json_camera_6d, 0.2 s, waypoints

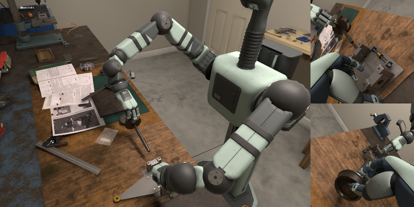R -92 55 840, 1 81 59, 59 47 -65, 10, tips 17 32 104, 20 55 105, 4 54 103, -8 34 55. L 30 250 653, 0 80 60, 46 54 -71, 40, tips 12 -3 104, 12 -74 105, 5 -37 63, -9 -33 55. Base. Camera 1544, 0 -80 -60
{"right": {"position": [-0.092, 0.055, 0.840], "rotation": [0.807, -0.352, 0.475, 0.591, 0.472, -0.654], "gripper": 0.010, "thumb": [0.017, 0.032, 0.104], "index": [0.020, 0.055, 0.105], "middle": [0.004, 0.054, 0.103], "ring": [-0.008, 0.034, 0.055]}, "left": {"position": [0.030, 0.250, 0.653], "rotation": [0.888, -0.275, 0.368, 0.459, 0.537, -0.708], "gripper": 0.040, "thumb": [0.012, -0.003, 0.104], "index": [0.012, -0.074, 0.105], "middle": [0.005, -0.037, 0.063], "ring": [-0.009, -0.033, 0.055]}, "base": [0.000, 0.000, 0.000]}

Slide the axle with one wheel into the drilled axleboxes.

{"right": {"position": [-0.091, 0.053, 0.840], "rotation": [0.807, -0.352, 0.475, 0.591, 0.470, -0.655], "gripper": 0.000, "thumb": [0.018, 0.060, 0.090], "index": [0.018, 0.041, 0.100], "middle": [0.003, 0.042, 0.097], "ring": [-0.008, 0.034, 0.055]}, "left": {"position": [0.031, 0.257, 0.659], "rotation": [0.889, -0.273, 0.369, 0.459, 0.539, -0.707], "gripper": 0.026, "thumb": [0.012, -0.013, 0.104], "index": [0.012, -0.066, 0.105], "middle": [0.005, -0.036, 0.063], "ring": [-0.009, -0.033, 0.055]}, "base": [0.000, 0.000, 0.000]}
